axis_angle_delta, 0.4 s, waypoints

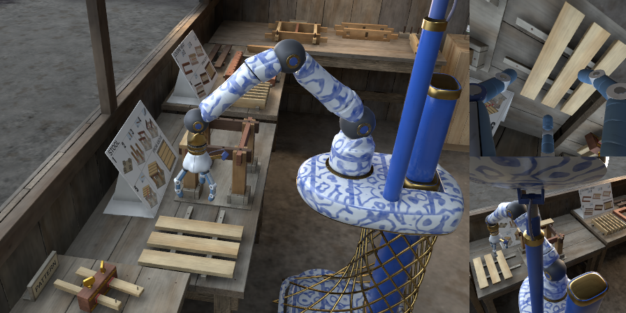R 544 182 932, 0 0 -100, 3 100 0, 98, tips 0 -57 147, 49 28 146, -49 28 146. Base. Camera 253 1371 1816, 12 -84 -53, -99 -16 3

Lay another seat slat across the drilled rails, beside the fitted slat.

position: -0.2 0.6 -12.1; rotation: 0.04 -0.17 0.99 1.8; gripper: 9.8; thumb: 0.0 0.1 0.0; index: 0.0 0.0 0.0; middle: 0.0 0.0 0.0
base: 0.0 0.0 0.0
